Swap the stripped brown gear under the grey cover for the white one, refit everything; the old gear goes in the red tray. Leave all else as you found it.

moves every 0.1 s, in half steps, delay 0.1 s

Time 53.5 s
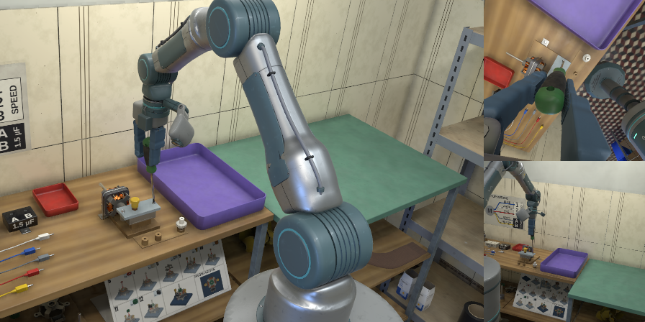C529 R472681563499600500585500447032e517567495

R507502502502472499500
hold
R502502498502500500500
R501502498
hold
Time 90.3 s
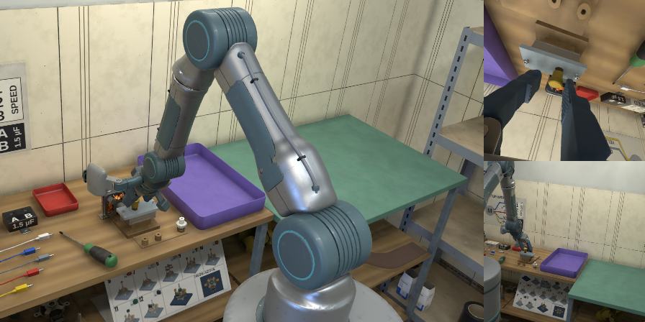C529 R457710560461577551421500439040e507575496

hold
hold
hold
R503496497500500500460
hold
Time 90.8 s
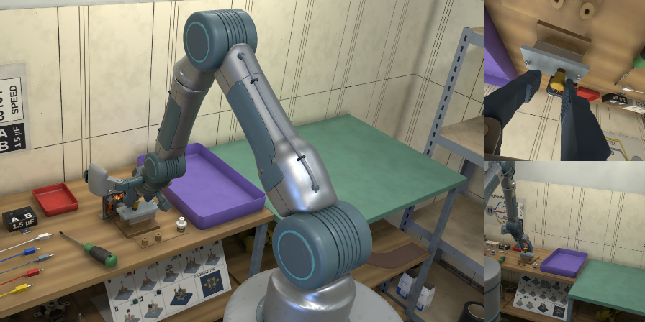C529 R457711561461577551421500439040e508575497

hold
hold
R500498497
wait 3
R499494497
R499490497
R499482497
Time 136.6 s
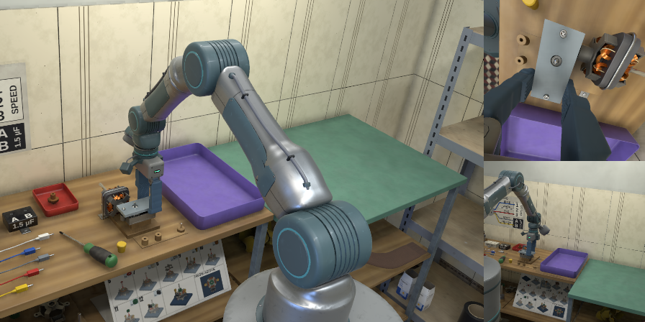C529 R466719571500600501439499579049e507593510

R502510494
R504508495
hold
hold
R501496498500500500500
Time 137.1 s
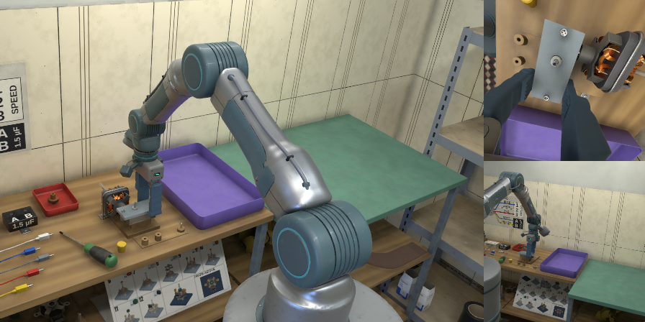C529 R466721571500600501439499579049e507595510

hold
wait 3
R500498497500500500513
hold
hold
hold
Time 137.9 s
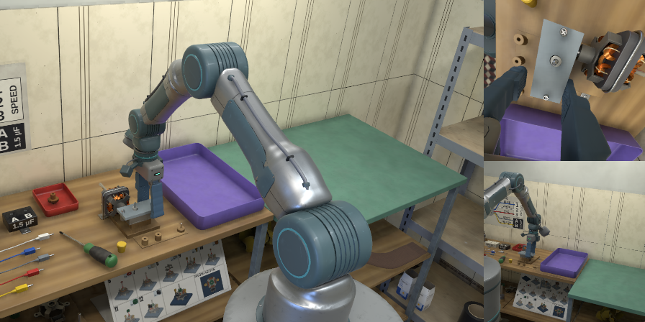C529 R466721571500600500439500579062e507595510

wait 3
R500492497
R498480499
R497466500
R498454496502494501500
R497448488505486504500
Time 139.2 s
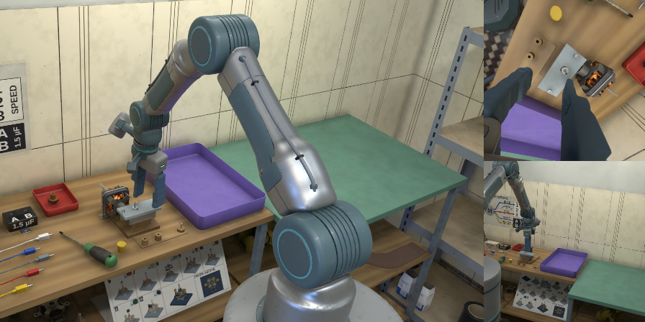C529 R464708563490599514414485549043e509578501

R487494431537422504500
R486500435537426502500
R486508439535432501500
R488520442533440500500
R488528442532446499500
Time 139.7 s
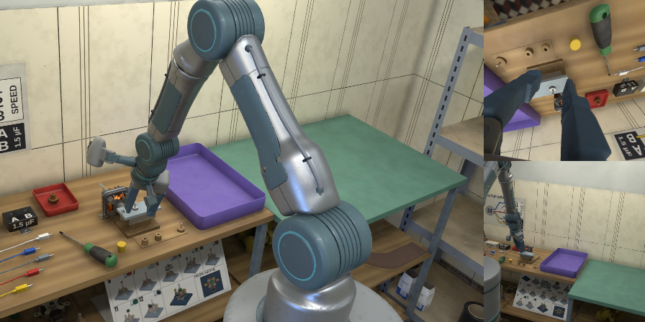C529 R460708547471590533405478479040e510568490

R488534443533450498500
R486534448532452498500
R489530451532458496500
R491526459528464496500
R493518468520474498500
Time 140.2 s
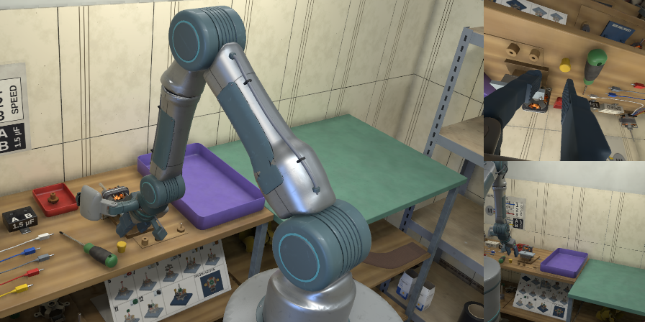C529 R457717534458580543423493437040e502573489

R497512479512482498500
R500504489
hold
R500498497501500501500
hold
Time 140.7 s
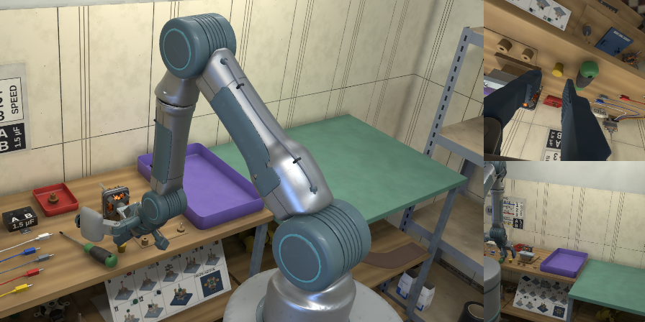C529 R456720530455577545430500429040e498577490

R501498499500500500500
R502496499
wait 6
R501498499
hold
hold
R499510504
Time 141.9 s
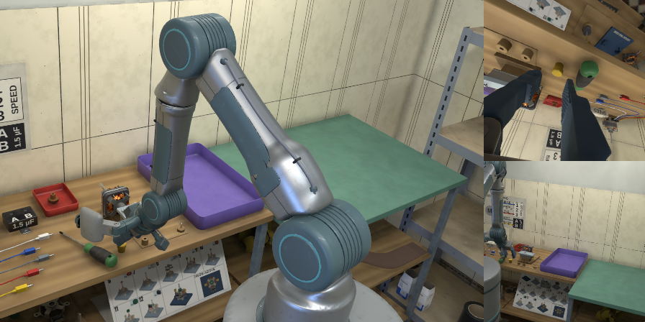C529 R456720530454577545430500429040e498577490

R494524508
R488534514
R484536515
R488530514
R493520513
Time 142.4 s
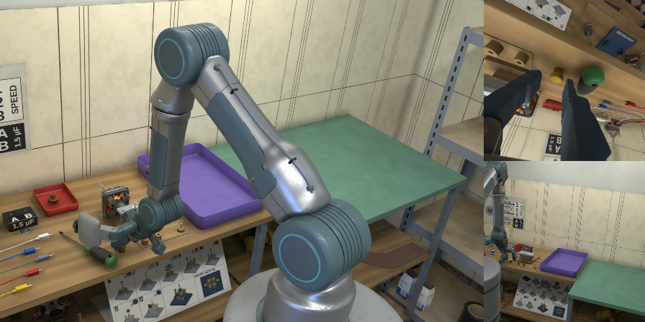C529 R454726533454577545430500429040e495583493

R500508511
R506500506
hold
hold
R500498500
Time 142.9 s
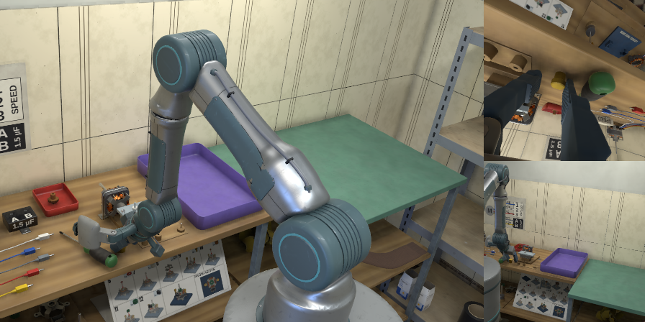C529 R454729535454577545430500429040e495586495

R500498500500500500460
R501498499
hold
hold
hold
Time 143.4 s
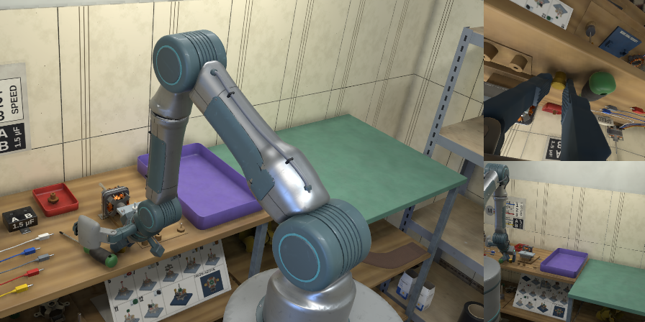C529 R454729536454577545430500429022e495586495

hold
R501490499
R501478499501502501500
R501456504
R502438510500502500500
R504422523500504500500
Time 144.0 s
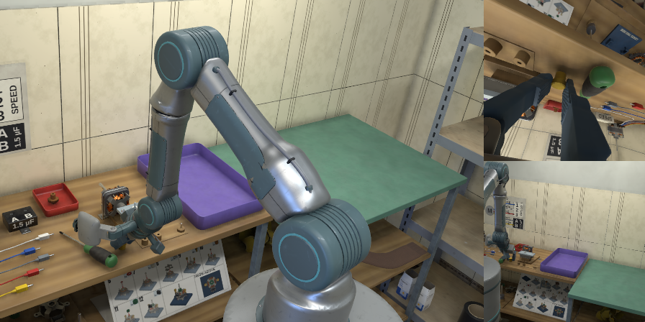C529 R454725536454576546429500429022e496583494

R507418534500506500500
R509424550500508500500
R511436566500510500500
R514456574500510500500
R512474571501510498500
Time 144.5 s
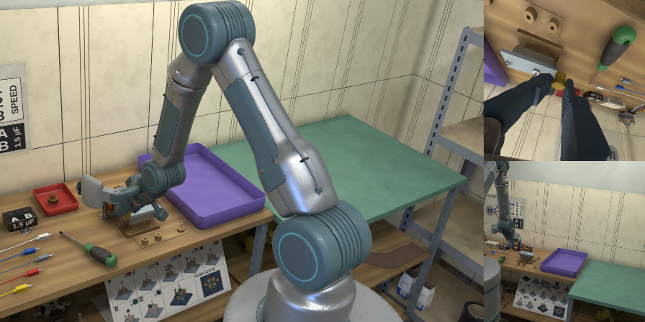C529 R455707547457577548425499433022e507569490

R510492559503510499500
R508502543
R506506524502504501500
R504504510
hold
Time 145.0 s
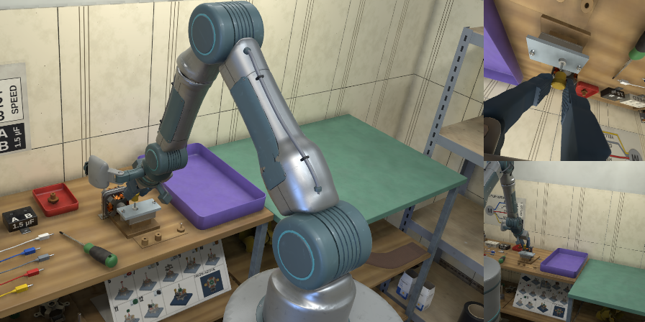C529 R457705561460576551421500438022e510571494

hold
R500498497
hold
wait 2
R500500497498500499500
R500504497
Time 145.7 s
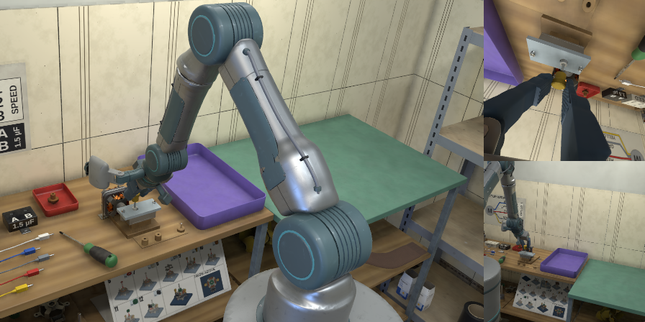C529 R458706561460576551421500439022e510572494

R500510497
R501512498
R501514498
R500514497
R500514497
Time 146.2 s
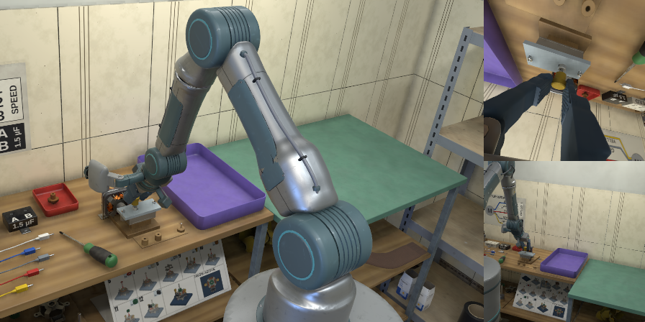C529 R458709561461577550421500439022e509574496

R500510497
R500510497
R500514497
R500518497
R500522497
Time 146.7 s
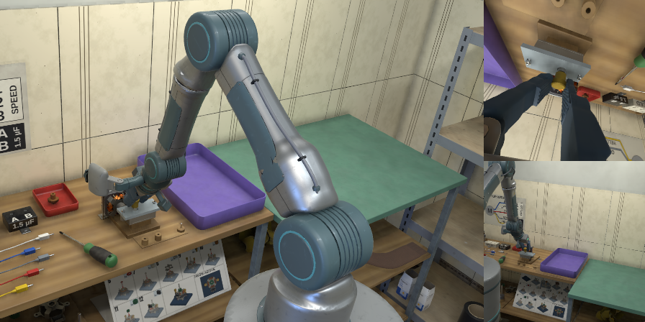C529 R458711561461576551421500439022e508575497

hold
hold
R500514497
R500506497
R500500497
R500494497
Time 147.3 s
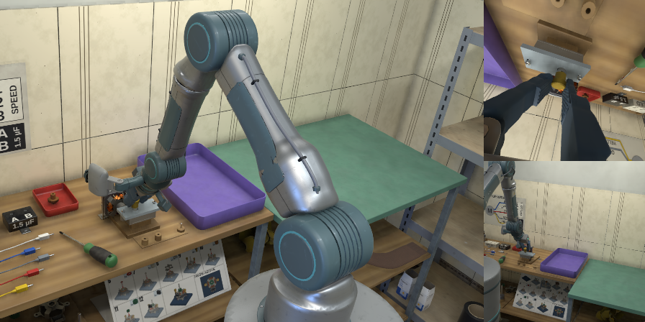C529 R458711561461576551421500439022e508576497

R500492497
hold
hold
R502496497
hold
hold
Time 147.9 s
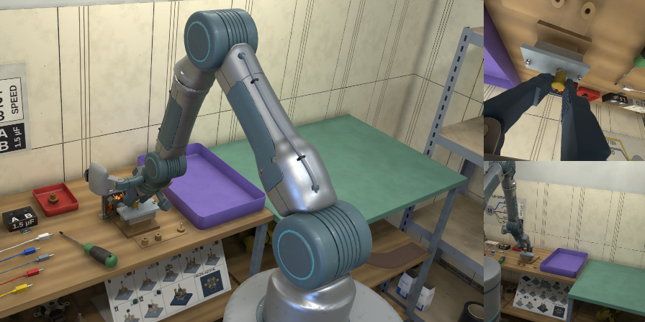C529 R458711561461577550421500439022e508575497

hold
hold
hold
hold
hold
R501496498500500500516
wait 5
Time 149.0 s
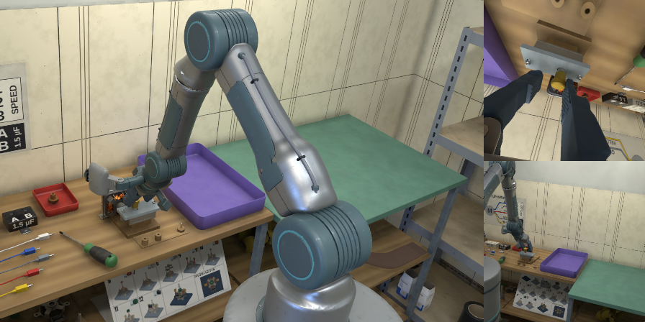C529 R457711561460577550421500439038e508575497

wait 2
R500492496
R500488493
R501478487
R504472479
R501470465502496501500
R492472450503494502508
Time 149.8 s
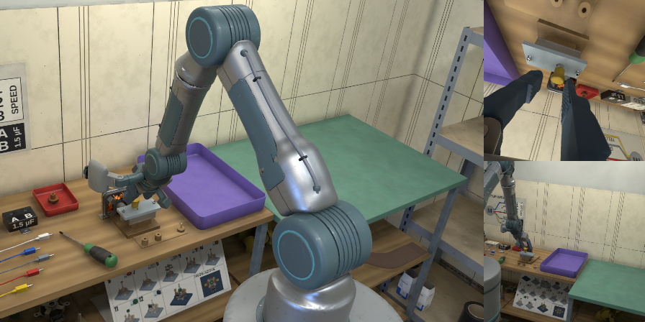C529 R458707559461577550421500439038e509572494

R477484431507490504500
R466494419508486505500
R461512414507482507500
R459522417507482508500
R465536419507484507500
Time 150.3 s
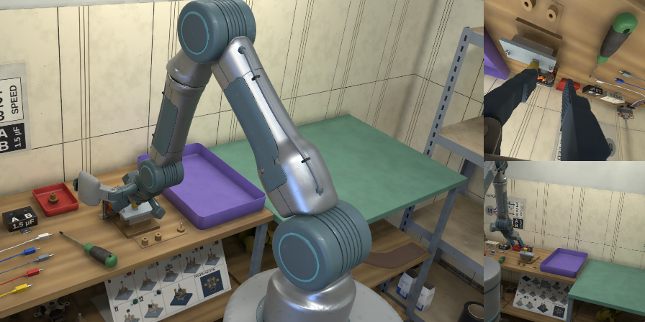C529 R452705542453572550428500431046e505569487

R469542426505486507500
R478544435503486505500
R483540446501488504500
R487530460503492503500
R491518474501494502500
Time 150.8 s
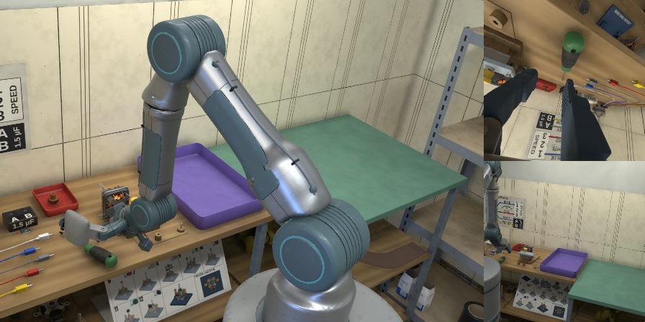C529 R444715524443568547437500423046e493578485

R497508487
hold
hold
R502498499
hold
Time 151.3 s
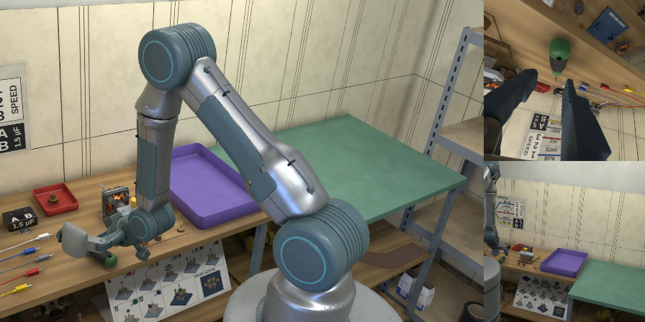C529 R443718521442567545439500421046e490581484

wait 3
R500500500506500511500
R497506503515498521500
R494514505524498532500
R490516507531498542500
R492516506536498548500
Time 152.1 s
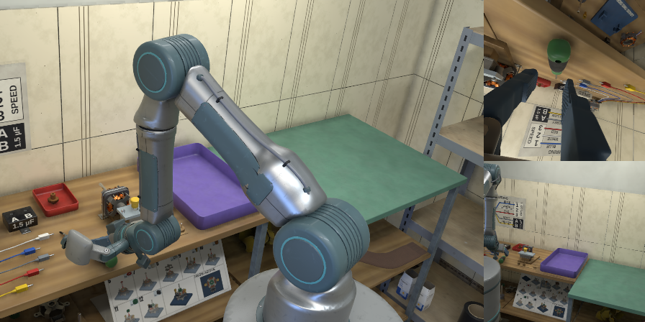C529 R442720522434555550439500420046e486590488

R494516505535498548500
R495516504533498545500
R497518502527498537500
R501520502519498523500
R504518502
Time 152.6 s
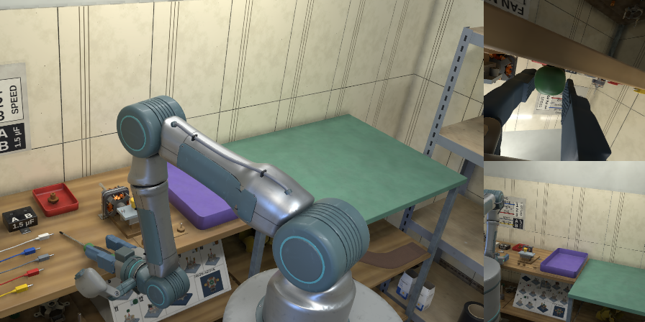C529 R440725523420512558441499419046e479625496

R505512504503500505500
R505506504501500502460
R504502502500500500460
R503498500500500500460
R502498499500500500468
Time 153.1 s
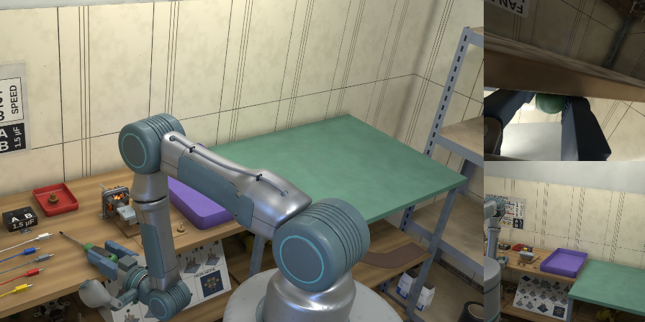C529 R440728525419505558442500419032e480633498

hold
hold
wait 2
R502490499
R502478499500500497500
R502458503502500489500
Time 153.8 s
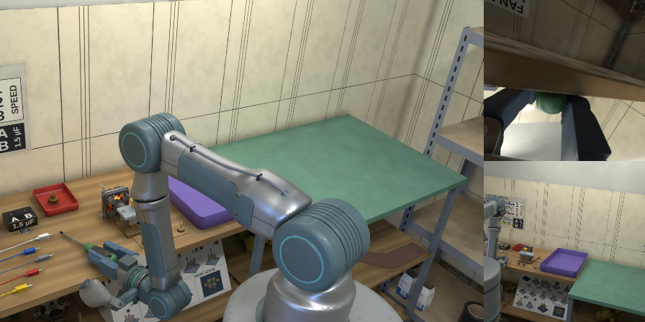C529 R441728525419506558442500419032e480632498

R503440508505500476500
R506424515508498457500
R511416522512496439500
R515410527516488427500
R519408528518482420500
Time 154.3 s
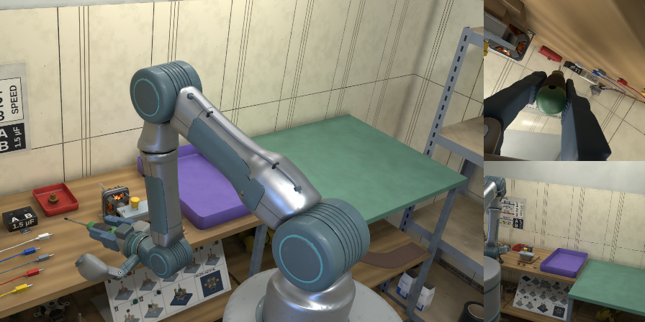C529 R442711528424530558448526419032e485603496

R521406532518474414500
R523408534520468410500
R523420532517464419500
R519438524511464436500
R513452522507466449500
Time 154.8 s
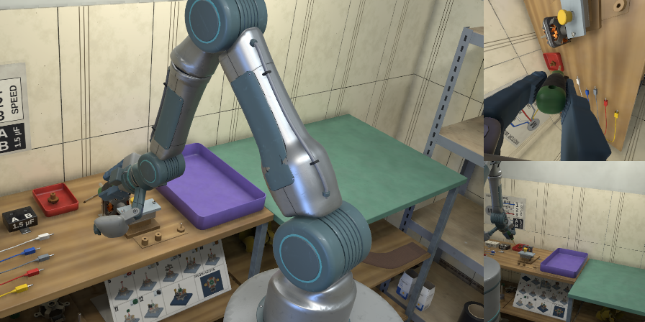C529 R447689536446569549503559420032e509560479

R515456523507468452500
R518450528505452444500
R522442532501432434500
R530444540496418431500
R532456544489416438500
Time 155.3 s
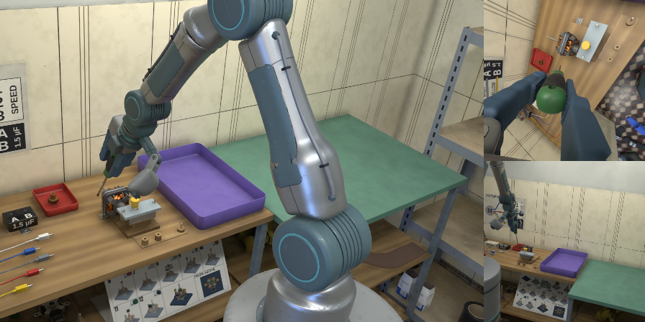C529 R451677543469590532565544438032e518552474

R528472540485416448500
R525484537481414455500
R523498531480422465500
R518514521482442475500
R512524510488466486500
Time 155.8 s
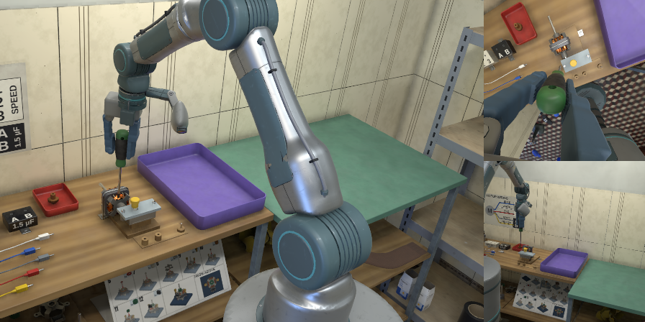C529 R458672553496600503600504500032e514561485

R506522502496484494500
R502514496
R500506496
hold
hold
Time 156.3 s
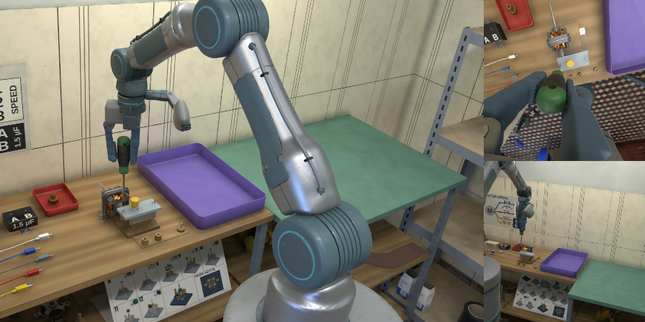C529 R459677554500600500599500510032e511566490

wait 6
R500496496
hold
hold
R502504496
R502510498
R502512498
R500508498
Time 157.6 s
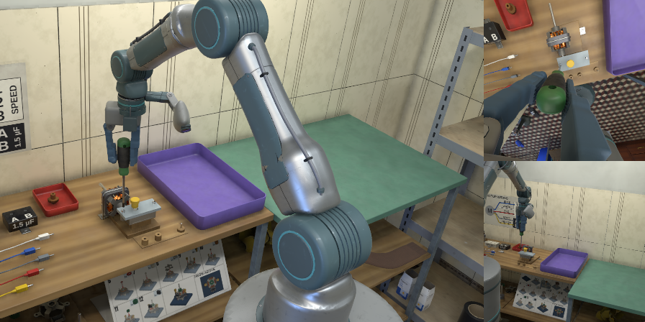C529 R459678554500600500599500510032e511567490

R500506496
R500506496500508502500
R499504490500550500500
R497502484500596500500
R493502482502620500500
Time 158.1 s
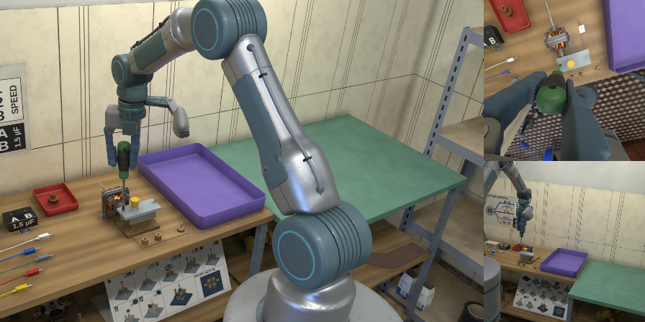C529 R459680554500600500600500497032e511567491

R490500484500626500500
R486500489500626500500
R486500493498616501500
R491500495499574502500
R497500496499530502500
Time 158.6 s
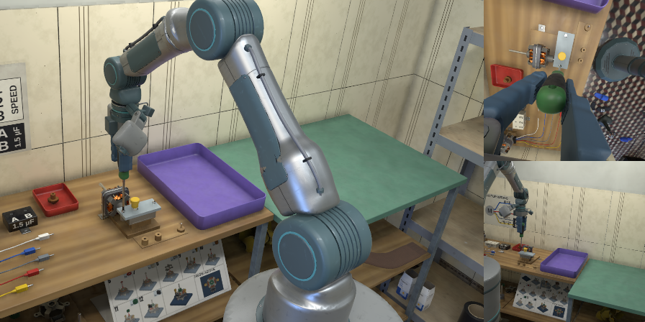C529 R455680551501600500544500410032e509567489

hold
hold
R492502497500548500500
R486502497500598500500
R484502501500622500500
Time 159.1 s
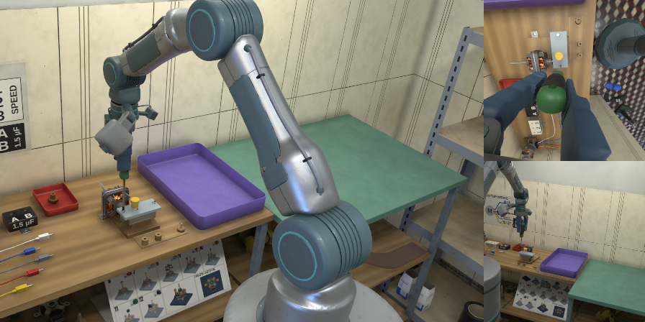C529 R455680551500600500521500402032e509568489

R486502504502624502500
R490502508500624502500
R492502511501624502500
R495502514501624502500
R499502514502624501500
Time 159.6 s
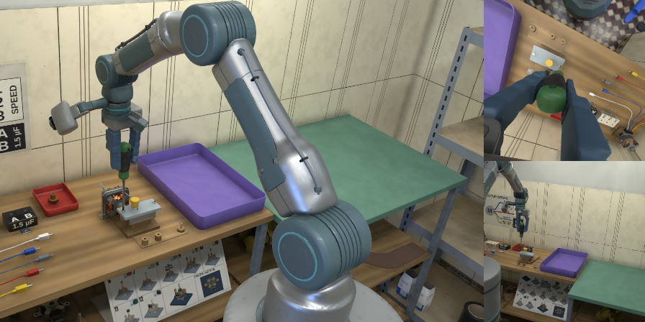C529 R451680553501600500422501438032e506571491

R504502515502624501500
R506502516502624500500
R510502514502624500500
R513502512502624500500
R516502506502626499500
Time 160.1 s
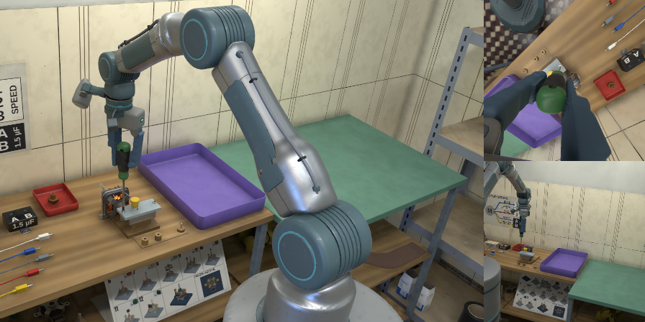C529 R451680558500600499409501542032e506573493

R518502504502626499500
R518502500501624498500
R516502495501616498500
R510502494502574499500
R504502494500530498500
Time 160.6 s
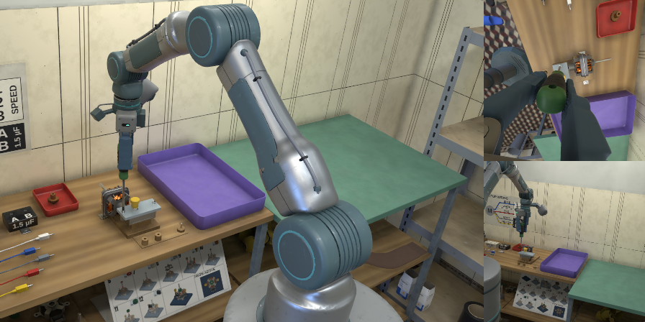C529 R455681559500600500496500600032e509572494

hold
hold
R502492496
R500484496500490500500
R492488497500450500500
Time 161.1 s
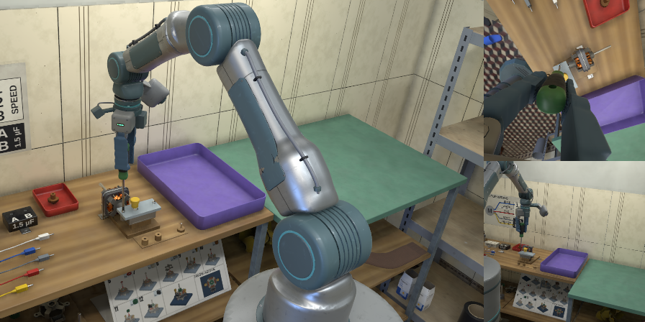C529 R456680559500600500510500600032e509572494

R486498497500404500500
R484504495500380502500
R485498494499376502500
R488496489499378502500
R489496485499378502500
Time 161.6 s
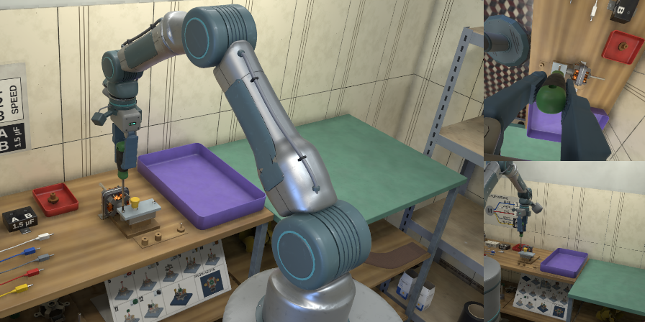C529 R453680559501600500436500577032e507573493

R491496482498376501500
R495496480499376503500
R499496478498376502500
R504496480498376500500
R506496481498376500500
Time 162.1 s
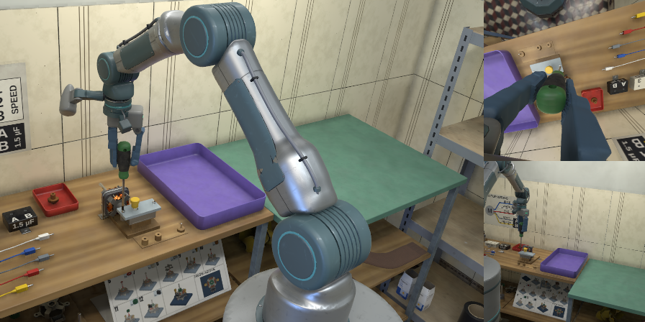C529 R451680555500600500402500478032e507571491

R511496483498376499500
R514496486499376502500
R516496487498376501500
R518498491498376501500
R519498495500376498500
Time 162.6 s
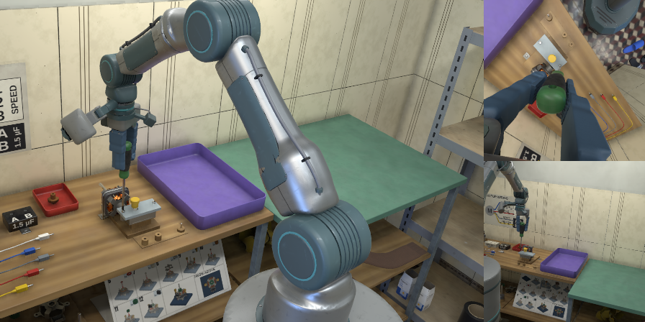C529 R453680551499600500477500403032e508568489

R520498500500376498500
R518496504500376500500
R515496507500376500500
R513496510500376500500
R509498514500374500500
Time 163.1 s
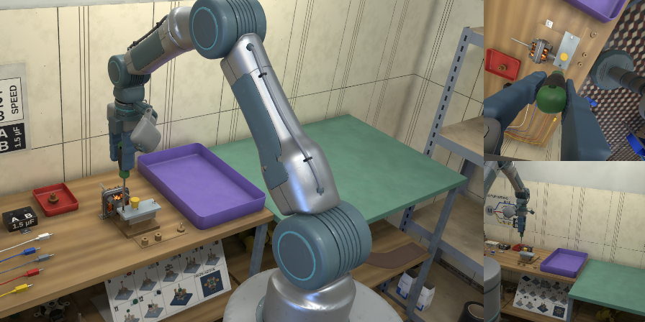C529 R457680552499600500577500436032e510567489

R505498513500382500500
R502502508502424500500
R502506500502480500500
R501504490502546500500
R499502484502594500500
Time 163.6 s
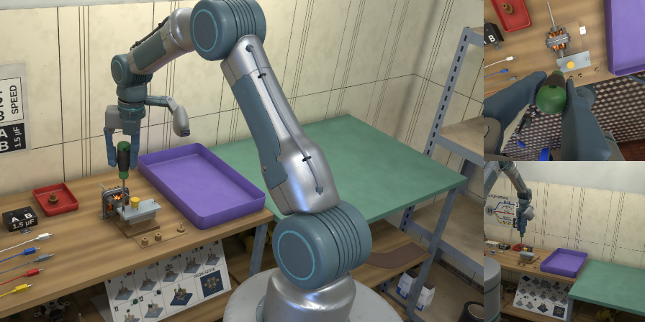C529 R459680555500600500600500507032e511568491

R493502480502620500500
R489502482500626500500
R487502486500626500500
R486502489498626501500
R485502493500626503500
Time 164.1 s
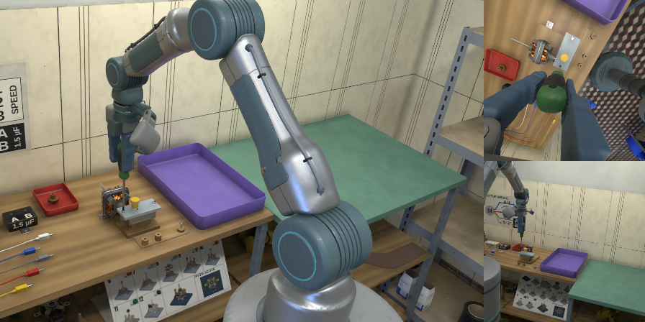C529 R457681551501600501562500422032e509567489

R484502497501626503500
R484502500502626502500
R484502504502626502500
R488502509503628503500
R490502511502628504500
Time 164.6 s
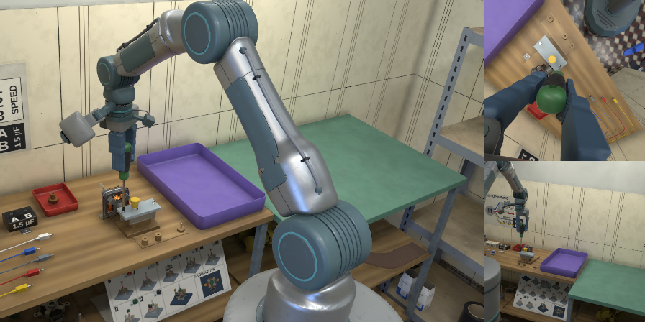C529 R452681551502600500457501410032e507570490

R494502515502626503500
R496502515503626503500
R502502514504626502500
R504500516504626501500
R510500514504626500500
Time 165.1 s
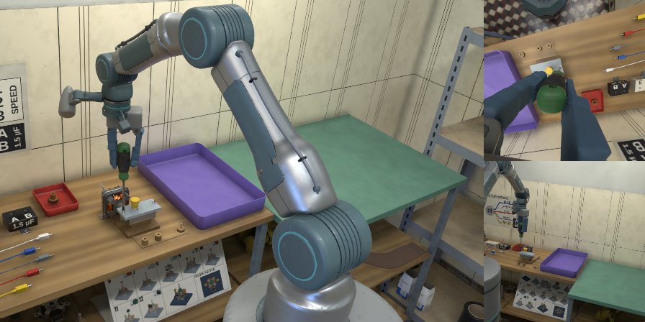C529 R451681555501600500400501499032e506573492

R513502512504628499500
R515500509504626500500
R516500505503626500500
R517500501501626498500
R517500497501618498500
